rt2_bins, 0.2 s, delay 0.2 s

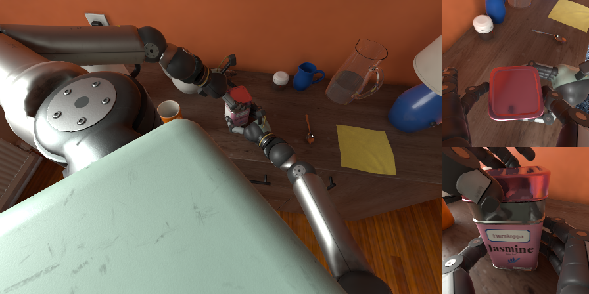R 447 409 46, 11 97 -22, 99 -11 0, 68, tips 0 -46 145, 23 41 147, 0 40 147, -23 39 146. L 444 426 129, 66 -25 -71, -36 -93 -1, 75, tips 0 47 145, 23 -88 140, 0 -46 147, -23 -88 140. Camera 116 80 634, 29 39 -88, 80 -60 0

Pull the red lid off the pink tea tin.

0 128 128 128 128 128 128 148 128 128 128 128 128 128 128 128 128 128 128 128 128 128 138 128 128 128 133 128 128 128 128 129 129 128 128 128 128 129 129
